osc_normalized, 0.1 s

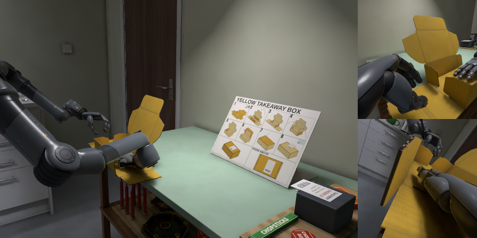R 513 -118 758, -10 38 -92, 18 92 36, 28, tips 58 103 74, 33 143 96, 6 153 101, -22 145 96. L 539 194 877, 1 -68 -73, -88 34 -34, 28, tips 17 -24 124, 25 -68 124, 6 -69 124, -15 -69 120. Base. Camera 55 -1101 1261, 58 78 -23, 80 -60 2

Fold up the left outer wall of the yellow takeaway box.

[0.000, 0.000, 0.000, 0.000, 0.000, 0.000, 0.46, 0.000, 0.000, 0.000, 0.000, 0.000, 0.000, 0.000, 0.000, 0.000, 0.000, 0.000, 0.000, -0.086, 0.007, -0.012, 0.037, -0.125, 0.003, 0.41, 0.000, 0.000, 0.000, 0.000, 0.000, 0.000, 0.000, 0.000, 0.000, 0.000, 0.000, 0.000, 0.000, 0.000, 0.000]
